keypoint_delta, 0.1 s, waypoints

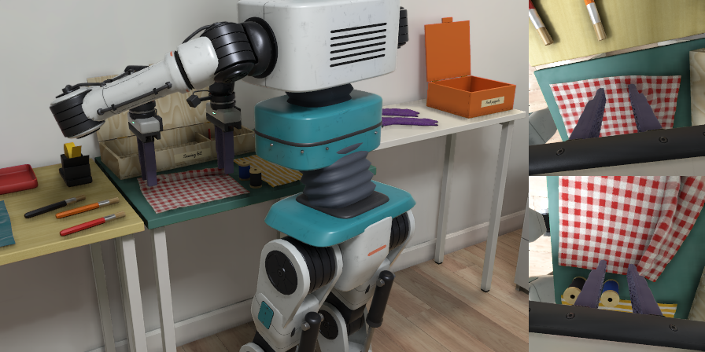R -116 535 1444, 0 100 0, -45 0 90, 36. L -308 534 1367, 0 100 0, -45 0 89, 40. Base. Camera 580, -1 36 93, 100 2 0

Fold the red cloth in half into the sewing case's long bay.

R502505498499500500499500500 L501504499501501500501501500 B500500500
